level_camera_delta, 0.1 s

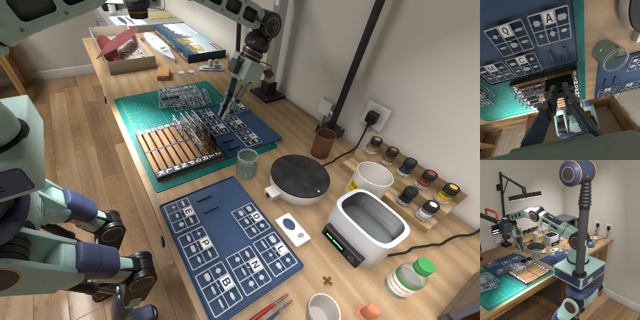R -23 419 673, -38 90 -24, 53 0 -85, 14. Base. Camera 1338, 4 68 73, 100 -6 0

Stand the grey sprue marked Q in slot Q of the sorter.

R501501500500500500500 B547506500
